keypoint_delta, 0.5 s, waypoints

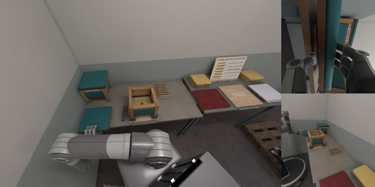R -434 901 348, -12 15 98, -2 -99 15, 39, tips 0 -34 175, 30 28 177, 0 28 178, -30 28 178. Base. Head -32 49. Camera 969, 0 75 66, 100 0 0

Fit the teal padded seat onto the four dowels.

R488317604511601419507652461t500531489i500485496m500484495r500484495 B500500500 E501500
